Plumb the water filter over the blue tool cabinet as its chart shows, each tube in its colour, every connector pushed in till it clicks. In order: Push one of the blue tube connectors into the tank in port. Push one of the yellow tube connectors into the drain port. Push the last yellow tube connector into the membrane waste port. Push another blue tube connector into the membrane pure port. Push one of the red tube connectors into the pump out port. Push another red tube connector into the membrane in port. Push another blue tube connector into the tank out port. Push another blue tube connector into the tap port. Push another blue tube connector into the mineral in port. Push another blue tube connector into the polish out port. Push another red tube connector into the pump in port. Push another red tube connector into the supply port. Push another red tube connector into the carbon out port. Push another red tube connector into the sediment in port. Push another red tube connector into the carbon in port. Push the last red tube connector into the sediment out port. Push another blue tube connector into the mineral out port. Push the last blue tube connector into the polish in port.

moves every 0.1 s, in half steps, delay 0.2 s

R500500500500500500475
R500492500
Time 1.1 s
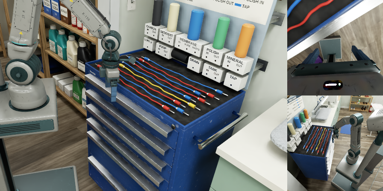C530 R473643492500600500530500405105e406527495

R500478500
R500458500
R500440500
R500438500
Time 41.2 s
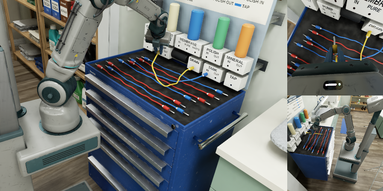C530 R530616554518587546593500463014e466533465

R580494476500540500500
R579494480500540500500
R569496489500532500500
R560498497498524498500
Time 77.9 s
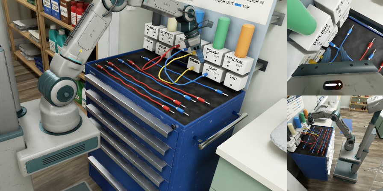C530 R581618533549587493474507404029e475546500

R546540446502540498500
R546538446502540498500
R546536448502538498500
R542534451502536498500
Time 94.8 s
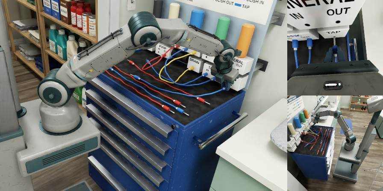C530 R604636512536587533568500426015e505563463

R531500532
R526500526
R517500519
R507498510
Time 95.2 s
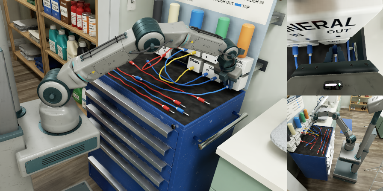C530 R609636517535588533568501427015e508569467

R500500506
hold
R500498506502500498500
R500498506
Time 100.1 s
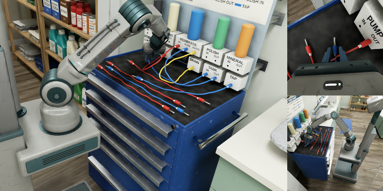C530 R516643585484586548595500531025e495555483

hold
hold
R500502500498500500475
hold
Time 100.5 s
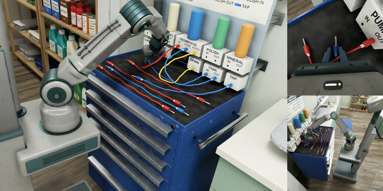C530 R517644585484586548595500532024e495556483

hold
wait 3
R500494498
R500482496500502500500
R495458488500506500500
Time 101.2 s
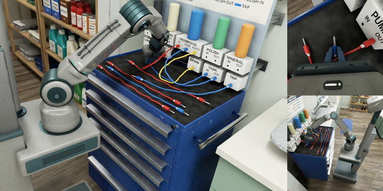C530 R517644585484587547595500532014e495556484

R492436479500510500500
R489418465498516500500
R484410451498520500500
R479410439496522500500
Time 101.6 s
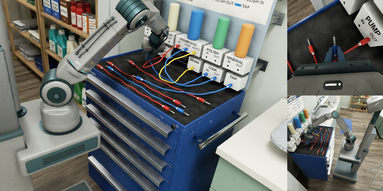C530 R515632581488587548597500524014e488548479

R476420430496522500500
R474434420496522500500
R471450408496524500500
R476466402496524500500
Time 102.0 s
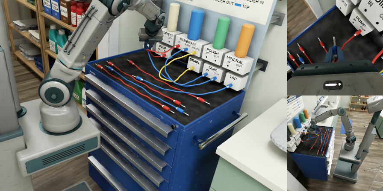C530 R511617569495588548599500510014e468534468

R488478401496524500500
R515488405496524502500
R539492409496524502500
R561496413496524502500
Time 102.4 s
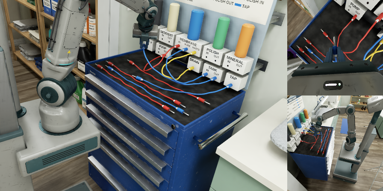C530 R508610549504589546600500492014e445526464

R572500414496524500500
R574504414496524500500
R574506416496524500500
R578508424496524500500
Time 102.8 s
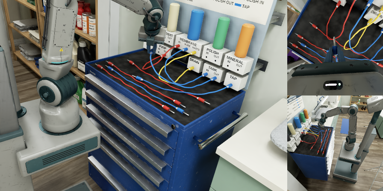C530 R522609528511590542596500473014e443526463

R583508435496526500500e552512468
R593508457496526500500e570518469
R602508474496524500500
R607508488496524502500
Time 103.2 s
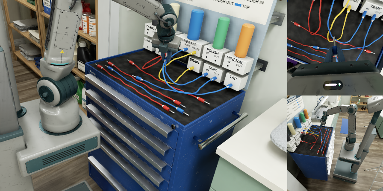C530 R539611514518591537590500456014e454528457

R610508493496524500500
R610508495498526500500
R610508495498526500500
R610506497498524500500
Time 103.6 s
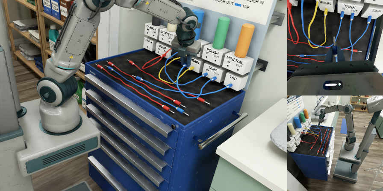C530 R559612512522592532582500443014e473536456

R608506498498522500500
R595508505498520500500
R577508510498514500500
R549504514498508500500
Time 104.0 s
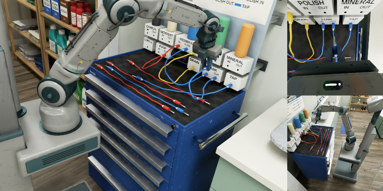C530 R582614511525593527571501430014e489547461

R527502512
R511500507
hold
hold
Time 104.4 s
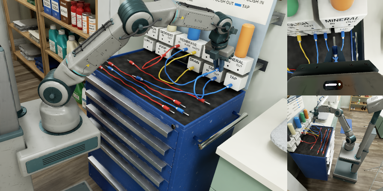C530 R591615514526593524568500426014e496553465

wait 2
R507502508
R513502517498500502500
R520506523
R522506522
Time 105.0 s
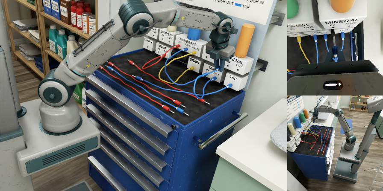C530 R592615515526593524568500426014e497554466

R519506519
R519506515
R517506515
R513502513
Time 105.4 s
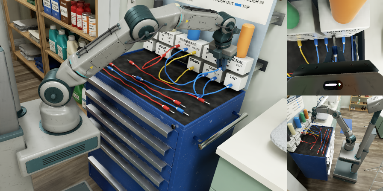C530 R597617520525594524568500426014e502560470

R509504509
hold
R502502502
R502502504
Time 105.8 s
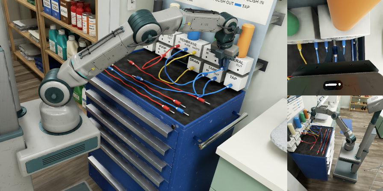C530 R598617521525594523568500426014e503562472

hold
R504500506
R507498510504500496500
R511498511509500489500
R511496511517500483500
R511494513519500481500
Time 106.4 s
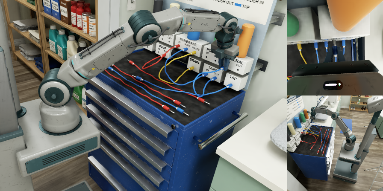C530 R599617521527593525567500426014e503562471

R513492515517500483500
R520492521511500487500
R528494528
R533494534
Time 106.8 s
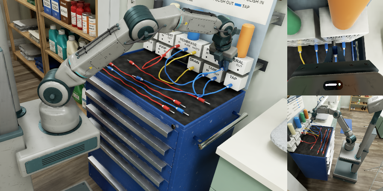C530 R599617522534589531567500426014e500558467

R533498532
R522498522
hold
R507498510
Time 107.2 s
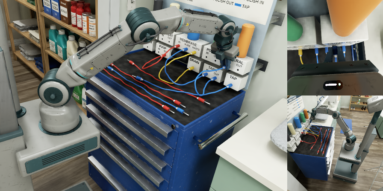C530 R603616525536588532567500426014e502561469

R502498504
hold
R502498502
hold
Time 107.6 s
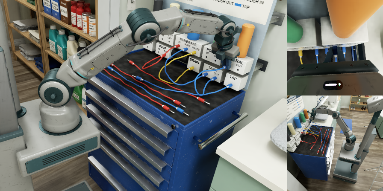C530 R603616525536587533567500426014e502560469

hold
R500498504504500498515
R500496502
R496488498
R489480491
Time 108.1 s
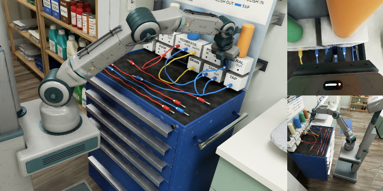C530 R603616525537587534567500426029e502559468

R479466486500496500500
R465458485500492500500
R449466488500482500500e467464464
R435478495500474500500e467466458
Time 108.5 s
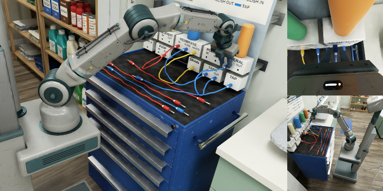C530 R600611523536587535569500427029e497555465

R428492502500466500500
R420498506500462500500
R418502506500460500500
R418502506500460502500
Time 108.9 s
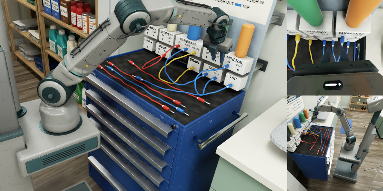C530 R586607522529586541582500442029e490548457

R418504508500460502500
R418502508500458500500
R418502508500458500500
R420502508500460502500
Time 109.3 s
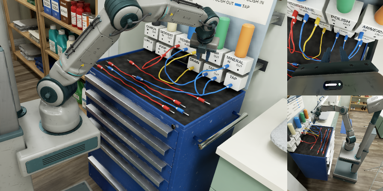C530 R569608524516586548595500468029e484543451

R420502508500460502500
R421502510500460502500
R421502510500460500500
R419504510500460500500
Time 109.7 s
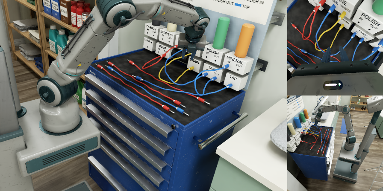C530 R552608526502586551600500497029e479541447

R419504510500460500500
R421506510500460502500
R427516512500460502500e503504488
R431530509500460502500e513510489
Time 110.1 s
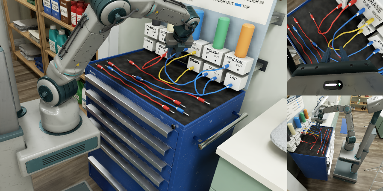C530 R535609528488586549597499526029e476539445

R437544509500460500500e521516492
R441552511500460500500
R441558511498460500500
R443558510498460500500
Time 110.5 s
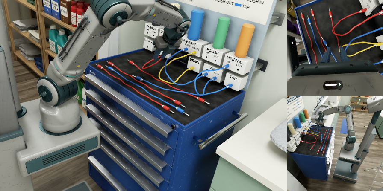C530 R519618531472586542583500555029e480542443

R445556510500462500500
R449552510500466500500
R460540507500474500500
R474524504500482500500
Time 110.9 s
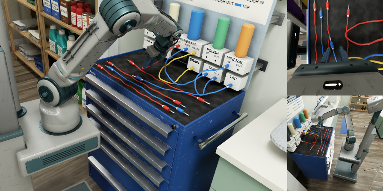C530 R507629533462586533565500576029e486546444

R488510501
R496504500
hold
hold
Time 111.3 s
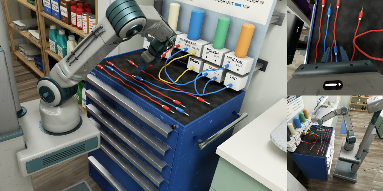C530 R504633534459586529559500581029e488548445

R502514502500498500495
R502528502500496500500
R502532502
R500528500
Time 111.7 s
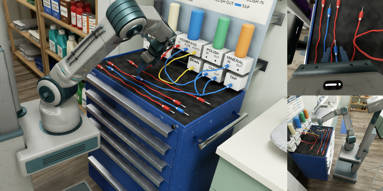C530 R504635534459586529558500582024e490549446

R500524500
R500520502
R504512506
R505506508
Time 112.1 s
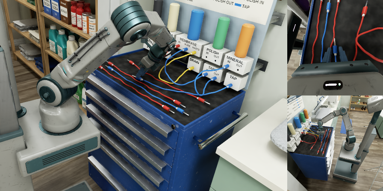C530 R504641534459586529557500582024e493552447

R504510506
R502518502
R500514500
hold
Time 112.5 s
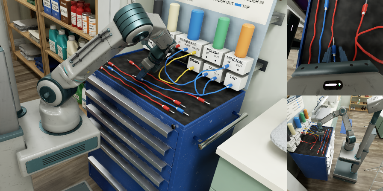C530 R505643535459586529557500582024e495553448

hold
R500502500500500500476
hold
hold
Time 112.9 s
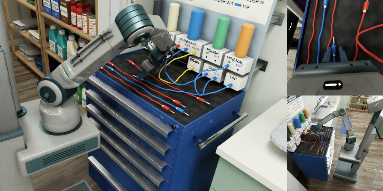C530 R505644535459586529557500582023e495553448

hold
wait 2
R500494500
R500484500
R504464500500506500500
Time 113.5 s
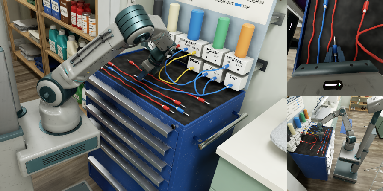C530 R505644535459586529557500582014e495553448

R512448497500514500500
R519438492500524500500
R525436492500532500500
R531436492500536500500
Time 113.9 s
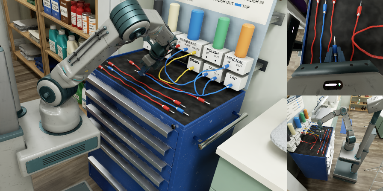C530 R507634535462587533565500576014e489548446

R533440491500538500500
R533442491500538502500
R536444493500538500500
R538446493500538500500
